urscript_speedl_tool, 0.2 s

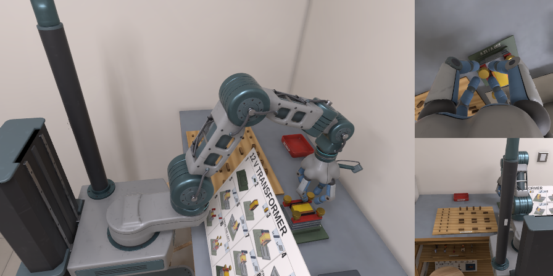R 348 663 593, 0 100 -1, -86 -1 -50, 34, tips 0 -26 157, 26 0 158, 0 26 157, -26 0 157. Base. Camera 764, 1 60 80, 100 -2 0

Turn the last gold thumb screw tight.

speedl(in_tool([0.000, 0.000, -0.009, 0.00, 0.00, 0.00]), a=5)
rq_move(202)
set_thumb([0.000, 0.000, 0.000])
set_index([0.000, 0.000, 0.000])
set_middle([0.000, 0.000, 0.000])
set_ring([0.000, 0.000, 0.000])
set_base([0.000, 0.000, 0.00])
